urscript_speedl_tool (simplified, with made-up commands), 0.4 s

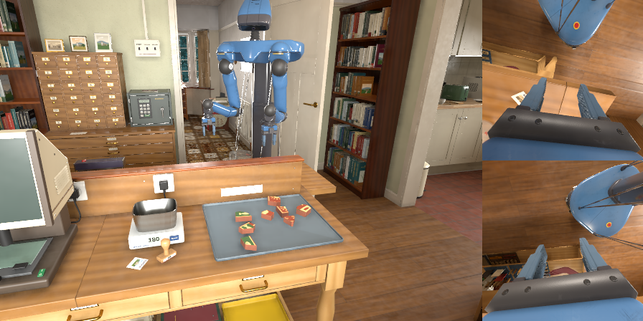R -240 548 2128, 0 100 0, 95 0 32, 65. L 188 547 1869, 0 100 0, 96 0 28, 61. Base. Camera 642, 0 34 94, 100 0 0

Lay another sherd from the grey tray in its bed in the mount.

right: speedl(in_tool([0.000, 0.000, 0.000, 0.00, 0.00, 0.00]), a=5)
right: rq_move(79)
left: speedl(in_tool([0.000, 0.000, 0.000, 0.00, 0.00, 0.00]), a=5)
left: rq_move(89)
set_base([-0.057, 0.116, -0.110])
